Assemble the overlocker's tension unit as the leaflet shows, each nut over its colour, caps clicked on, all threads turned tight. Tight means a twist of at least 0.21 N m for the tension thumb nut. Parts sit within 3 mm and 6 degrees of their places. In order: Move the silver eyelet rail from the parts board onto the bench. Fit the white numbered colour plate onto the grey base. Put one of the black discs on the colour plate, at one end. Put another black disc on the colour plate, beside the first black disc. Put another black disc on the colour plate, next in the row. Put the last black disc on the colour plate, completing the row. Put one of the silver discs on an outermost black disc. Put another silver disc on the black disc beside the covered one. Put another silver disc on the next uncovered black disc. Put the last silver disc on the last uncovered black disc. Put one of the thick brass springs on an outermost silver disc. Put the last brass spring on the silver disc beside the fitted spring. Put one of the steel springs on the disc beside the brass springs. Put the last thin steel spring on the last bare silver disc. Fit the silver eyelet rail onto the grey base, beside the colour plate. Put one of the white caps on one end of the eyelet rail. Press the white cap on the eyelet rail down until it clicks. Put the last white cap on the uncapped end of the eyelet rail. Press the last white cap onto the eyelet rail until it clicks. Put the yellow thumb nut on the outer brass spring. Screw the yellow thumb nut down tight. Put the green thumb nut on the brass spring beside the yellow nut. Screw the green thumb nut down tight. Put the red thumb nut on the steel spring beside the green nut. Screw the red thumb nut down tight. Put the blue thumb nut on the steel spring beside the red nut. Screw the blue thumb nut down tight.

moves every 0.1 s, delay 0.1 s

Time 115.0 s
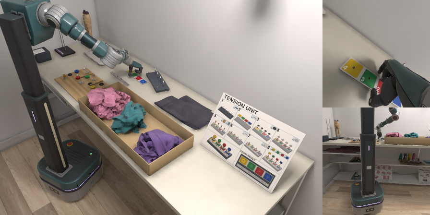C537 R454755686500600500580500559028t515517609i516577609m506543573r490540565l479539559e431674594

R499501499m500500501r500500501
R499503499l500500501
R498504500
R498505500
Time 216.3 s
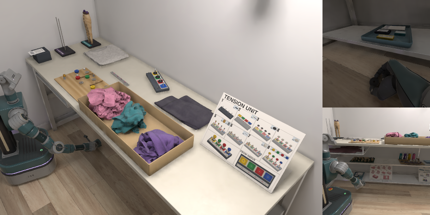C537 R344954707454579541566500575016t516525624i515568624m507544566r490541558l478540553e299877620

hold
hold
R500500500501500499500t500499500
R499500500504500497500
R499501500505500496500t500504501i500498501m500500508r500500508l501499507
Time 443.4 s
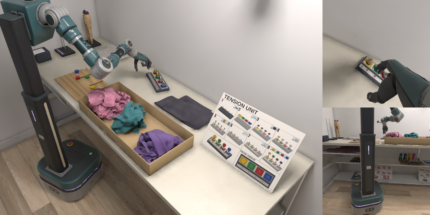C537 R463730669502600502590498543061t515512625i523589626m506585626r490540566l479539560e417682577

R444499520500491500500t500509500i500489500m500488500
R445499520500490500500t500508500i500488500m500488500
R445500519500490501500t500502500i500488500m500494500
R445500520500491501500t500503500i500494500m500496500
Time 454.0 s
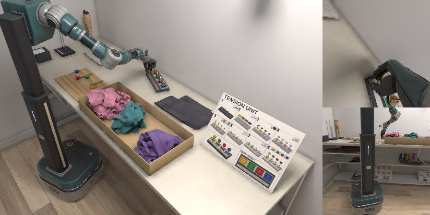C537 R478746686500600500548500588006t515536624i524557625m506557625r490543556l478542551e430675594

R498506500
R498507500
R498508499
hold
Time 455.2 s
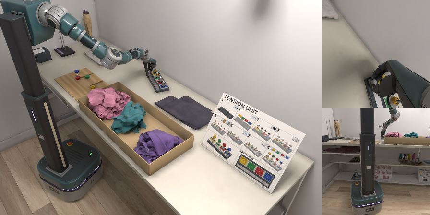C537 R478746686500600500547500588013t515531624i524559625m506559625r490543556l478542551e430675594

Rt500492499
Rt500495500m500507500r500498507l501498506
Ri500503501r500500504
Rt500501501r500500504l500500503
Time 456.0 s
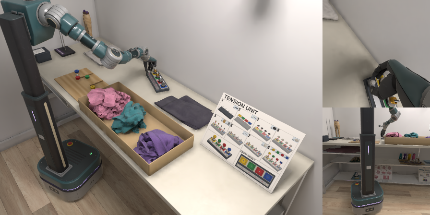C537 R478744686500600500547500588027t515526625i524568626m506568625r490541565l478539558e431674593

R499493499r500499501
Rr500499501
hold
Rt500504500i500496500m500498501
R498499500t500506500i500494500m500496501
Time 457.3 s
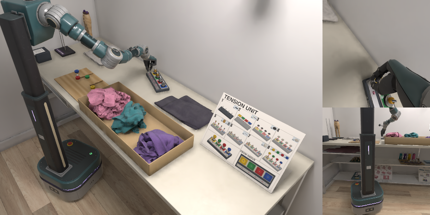C537 R479742686500600500547500588000t515539625i524552626m507555626r490540566l479540559e431673593

Rt501510497i498495498m499495498r500500499
Rt502521491i497490496m499490495r500500497l500500498
Rt503524489i497489495m499489494
Rt502513495i498493497m500494497r500500497l501500497
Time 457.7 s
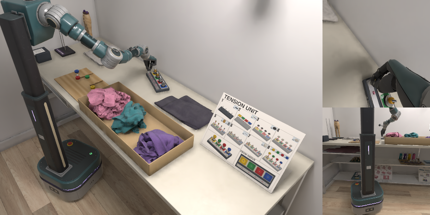C537 R479742686500600500547500588000t515544624i524550625m506550624r490540564l479540558e431673593

Rt501503499i499498499m500499500r500500497
Rt501500499i499499499m499501500r500500497l501501498
R498501500i500499500r500500497l500500498
R498503500r500501498l500500498
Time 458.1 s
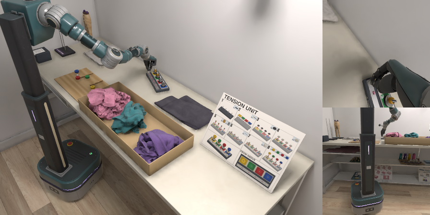C537 R479742686500600500548500588000t515542623i524551625m506551625r490540561l479540555e431673593

R498505500l500500499
R499504499i499498499
R499505499i499496499m500499500r500501501l500500501
R499507499t501506498i499495498m500498499
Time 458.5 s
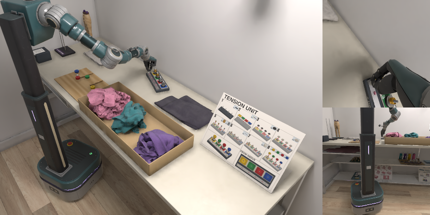C537 R479743686500600500547500588000t515542623i524550625m505551624r490541560l479540554e431674594

R498509499t500506499i498495498r500500502l500500502
R499510499
R500500500500500500500
Rr499500501
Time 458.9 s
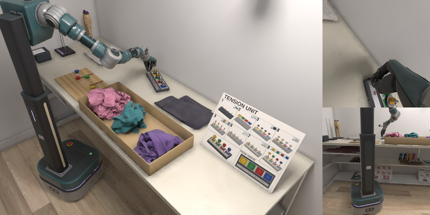C537 R478743686500600500547500588000t515543624i524549625m505551624r491541562l479540556e431674594

R500501500t501506498
hold
hold
hold
R499499500
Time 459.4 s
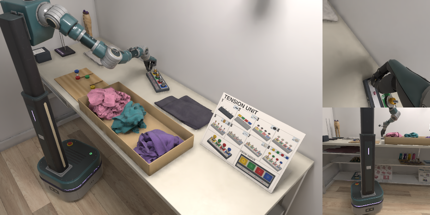C537 R479743686500600500547500588000t515542624i523549625m505550624r490541562l478540556e431674594

hold
hold
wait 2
Rt501506498i499496499
hold
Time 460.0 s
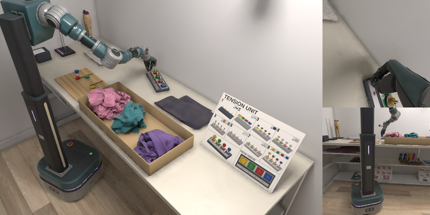C537 R479743687500600500548500588000t515542624i524549625m505550624r490541562l478540556e431674594

hold
R498499500
Rt500505498i500497499l501500501
R498500499t500499499i501503500m501504500r500500501
R498501498t500490500i501512501m501512501r500500502l500500502
Rt500485500i500516500m501513501r500499503
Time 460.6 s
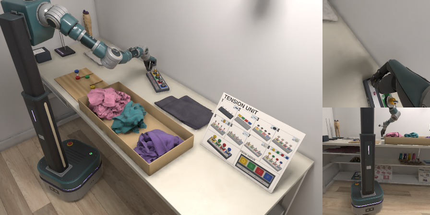C537 R479743686500600500548500588000t514541623i524549625m506552624r490541563l479540557e431674593

Rt500485501i500516500m500512501r500500502l500500502
Rr500500502
Rt501498501i499504500r500500501l500499501
hold
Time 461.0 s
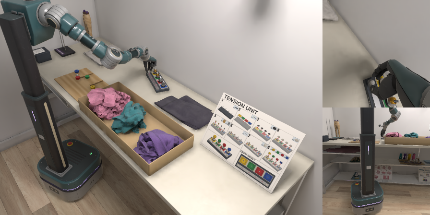C537 R478744686500600500548500588025t514526624i524567626m506566625r490541566l478540559e430674593

hold
Rt500501500l501500500
R499496499t500498500i500502500m500502500
R498486499
R495477500
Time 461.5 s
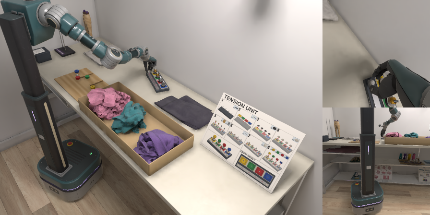C537 R479743686500600500548500588026t515526625i523567626m506567625r490540566l479539559e431673592

R486471500
R474473499499501501500
R459480499499503501500
R449488500500504500500
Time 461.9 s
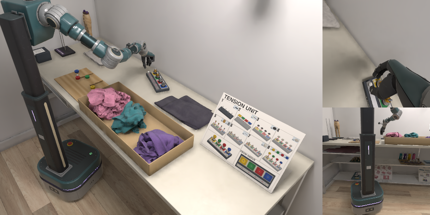C537 R472732686500600500549500587029t515525625i523568626m506568625r490540566l479539559e432671586

R442495499500505500500
R441499499500505500500
R441500499500505500500
R441500500500504500500
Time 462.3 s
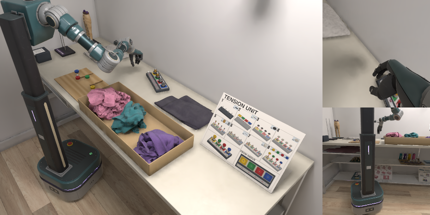C537 R449730686500600500555499584029t515525625i523568626m506569625r490540566l479539559e425677582

R441500499499504500500
R441500499499504500500
R440500499500505500500
R441500499500505500500
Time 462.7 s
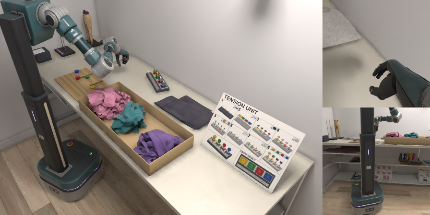C537 R425730685500600500560500580029t515525625i523568626m506569625r490540566l479539559e415686582

R440502499500504500500
R441504499500504500500e469521508
R441507499499505500500e467520509
R442508499499505500500
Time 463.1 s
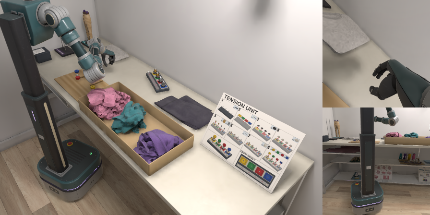C537 R401732685500600501565499576029t515525625i523568626m506569625r490540566l479539559e401695585

R442509499500504500500
R442510499500504500500
R442510499500505500500
R441510499500505500500e460511509
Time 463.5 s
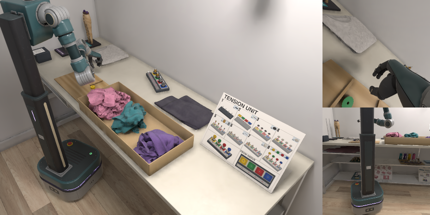C537 R378735685500600500570500571029t515525625i523568626m506569625r490540566l479539559e384702588

R442510499500504500500
R445512499500504500500
R452515499500504500500
R462518499500503500500
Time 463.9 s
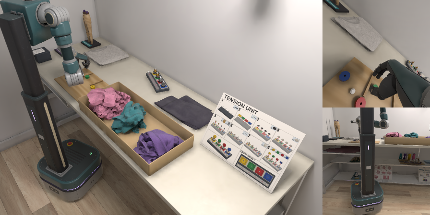C537 R355740685500600501574499567029t515525625i523568626m506568625r490540566l479539559e368704591

R477518499
R489515499
R497509500
hold
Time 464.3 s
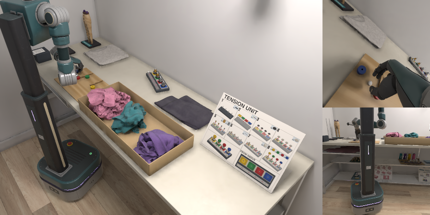C537 R347746684501600501576499565029t515525625i523568626m506568625r490540566l479539559e364704592

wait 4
R500500500
R500501500
Re503500502
hold
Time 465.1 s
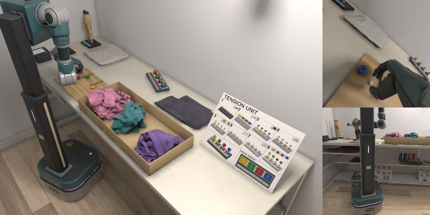C537 R347747684500600501576499565029t515525625i523568626m506568625r490540566l479539559e365704592

hold
R499506500
R499511500
R500514500
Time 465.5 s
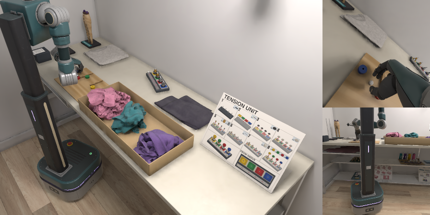C537 R347749684500600500576500565029t515525625i523568626m506568625r490540566l479539559e365704592

R500512500
R499508500
hold
R499503500499500500500t500506500i500494500m500495500
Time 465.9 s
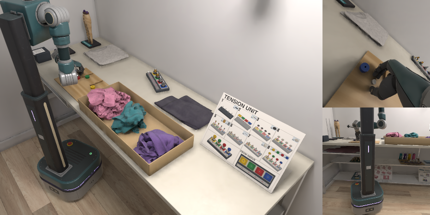C537 R347752684500600501576499565029t515525625i523568626m506568625r490540566l479539559e365704592

hold
Rt500507500m500495500
Rt500506499i500493499m500495500
Rt500505499i500493499m500495500
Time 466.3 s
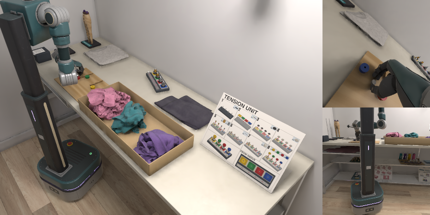C537 R348752685500600501576500565019t515531625i524565626m506563625r490540566l479539559e365704592

Rt501505500i500494500m500495500
Ri500495500m500495500
Rt501504500i500495500m500495500
Rt500501500i500493500m500499500
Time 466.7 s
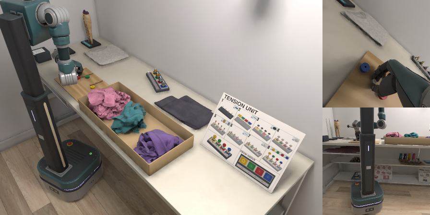C537 R347752684500600500576500565010t515533625i524558626m506558626r490540566l479539559e365704592

Rt501507498i499497499m500498499
Rt501515495i499495497m500495497r500500498l500500498
Rt503523492i498493496m499492496r500500497
Rt503522492i498491496m499491496l501500497
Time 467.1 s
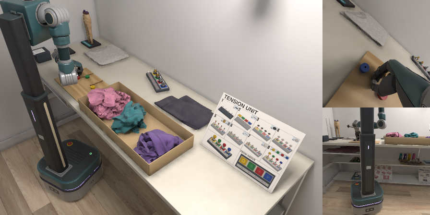C537 R347752685500600500576500565007t515535624i524557625m506557625r490540565l479539559e365704592

Ri498490496r500500497
Rm500491496r500500497l501501498
Rl500500498
Rr500500497l500500498
R499497500
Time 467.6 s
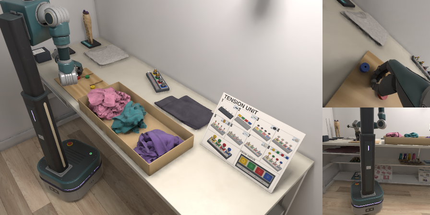C537 R347752684500600500576500565005t515536624i524557625m506556625r490540561l479540555e365704592

R500488499r500501497l500501498
R506478498
R515472495500501500500e511499495
R528473491500502500500r500501498l500501498e519498491
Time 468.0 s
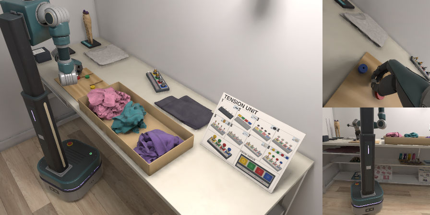C537 R349746684500600500576500565005t515536624i525557625m506556625r490541558l478541553e367704591

R540478487500502500500e526496485
R548485484500502500500e530494480
R550489483500502500500t502519493r500501499e533491479
R550491484500502499500e534489479
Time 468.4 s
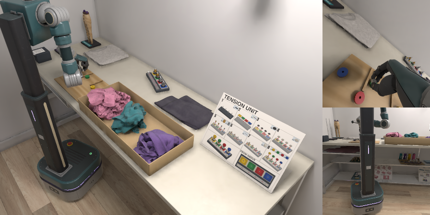C537 R366738678500600500578500563005t515536624i525557625m506556625r490542556l478541551e379702583

R550491484500502499500
R551491484500502500500
R551491483500502500500
R551491483500502499500e534479478
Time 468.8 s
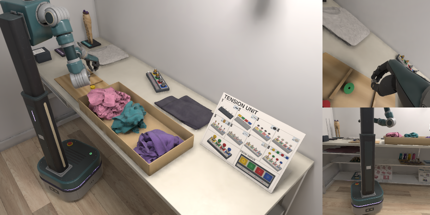C537 R387734671499600500579500561005t515536624i525557625m506556625r490542556l478541551e392696575

R550492483500502499500e534477479
R551493483500503499500e533475479
R551495483
R551496483500502500500
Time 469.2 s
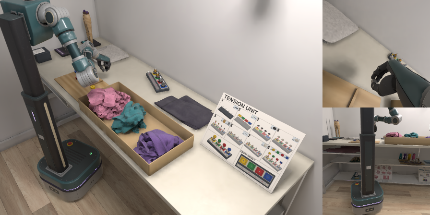C537 R409731664500600500581500558005t515536624i525557625m506556625r490542556l478541551e405686566

R551498483500502500500
R551499483500503500500
R551499483
R551499483500502500500e522468487
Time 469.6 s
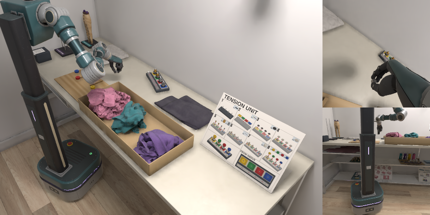C537 R430731657500600500583500556005t515536624i525557625m506556625r490542556l478541551e414674559

R552499483500502499500e521469489
R552499483500503499500e518472492
R551500483
R551499483500502500500
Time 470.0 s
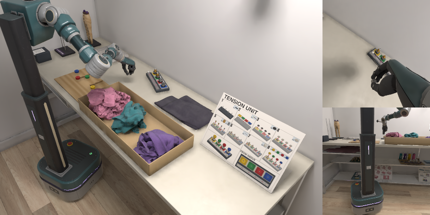C537 R452731650500600500585500553005t515536624i525557625m506556625r490542556l478541551e422663555

R551499483500502500500
R551499483500503499500
R551500483
R550501483500502499500e514484507
